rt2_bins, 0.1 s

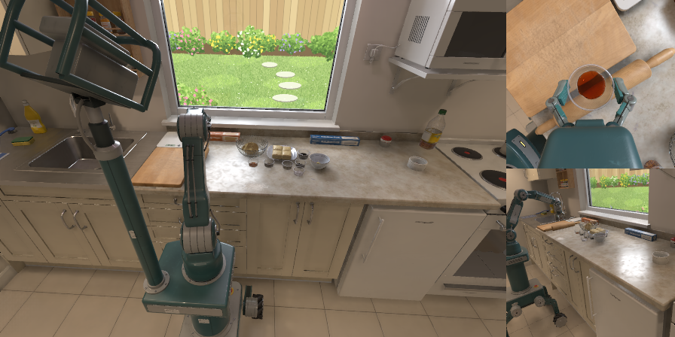R 605 188 1041, 28 50 -82, 87 -50 0, 62. Base. Camera -530 -208 1668, 83 4 -56, 5 -100 1

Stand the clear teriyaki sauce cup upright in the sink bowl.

0 128 128 128 128 128 128 59 128 146 128
